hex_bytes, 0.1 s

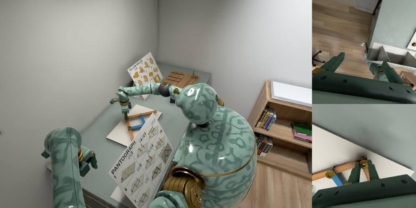R -215 873 938, 0 100 0, -21 0 98, 22. L -254 592 307, 0 100 0, 43 0 90, 110. Base. Camera 937, 0 63 78, 100 -1 0

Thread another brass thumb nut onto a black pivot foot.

7FA7FF8007F97F7A90FEC800800800800800800000800800800
